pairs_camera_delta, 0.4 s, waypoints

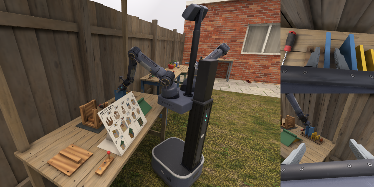R 565 -335 1572, -100 6 4, -1 -65 76, 110. L -239 -26 1455, -64 54 56, 46 -31 83, 35. Base. Camera 641, 0 -94 -35

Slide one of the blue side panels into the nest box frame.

R: rotation rx=+0.1 ry=+0.0 rz=+0.0 | L: position x=+0 y=+0 z=+0 rotation rx=+0.1 ry=+0.0 rz=+0.0 grip=-35 | base forward=+0 left=+0 turn_left=+0.0
